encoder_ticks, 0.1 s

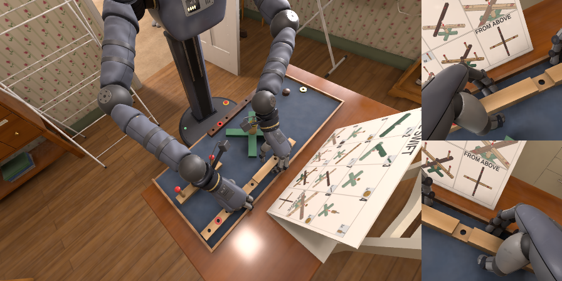R joints 56 40 -68 61 83 -38 6, 676 -253 28, -5 31 -95, 98 18 0, 40, tips 15 19 125, 23 74 126, 6 74 125, -10 40 66, -22 39 60. L joints 61 -2 -83 55 27 -55 87, 651 -111 27, 5 -30 -95, -99 -17 0, 36, tips 15 -21 124, 23 -72 125, 7 -72 125, -10 -40 66, -21 -39 60. Torso joints 678. Base. Camera 811 -358 659, -50 19 -85, 55 82 -14
2687,2499,1274,2737,2992,1614,2114,40,15,19,125,23,74,126,6,74,125,-10,40,66,-22,39,60,2744,2022,1106,2672,2359,1427,3042,36,15,-21,124,23,-72,125,7,-72,125,-10,-40,66,-21,-39,60,678,0,0,2048

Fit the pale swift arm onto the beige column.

2687,2498,1274,2735,2992,1615,2113,33,15,25,125,23,68,126,6,70,125,-10,41,66,-21,39,60,2744,2022,1106,2671,2360,1428,3041,30,15,-25,124,23,-68,125,7,-67,125,-10,-40,67,-21,-39,59,678,0,0,2048
